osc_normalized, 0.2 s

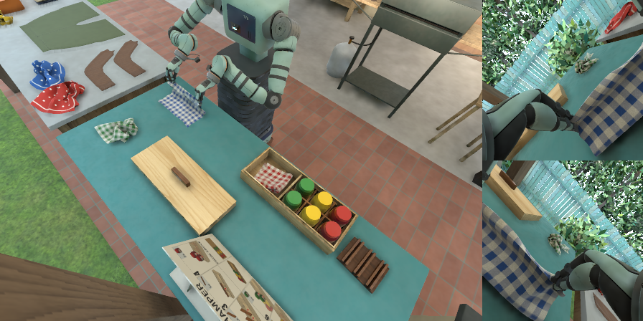R 481 -123 879, 26 0 -97, 97 0 26, 0, tips 11 36 105, 21 40 105, 2 43 107. L 483 89 878, 26 0 -97, -97 0 -26, 0, tips 14 -34 106, 22 -41 105, 4 -40 105. Base. Camera 1006 773 1646, -45 -33 -83, -68 73 7

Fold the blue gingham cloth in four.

[0.072, -0.013, -0.051, -0.009, -0.053, -0.002, 1.00, 0.000, 0.000, 0.000, 0.000, 0.000, 0.000, 0.000, 0.000, 0.000, 0.069, -0.004, -0.056, 0.001, -0.054, 0.007, 1.00, 0.000, 0.000, 0.000, 0.000, 0.000, 0.000, 0.000, 0.000, 0.000, 0.000, 0.000, 0.000]
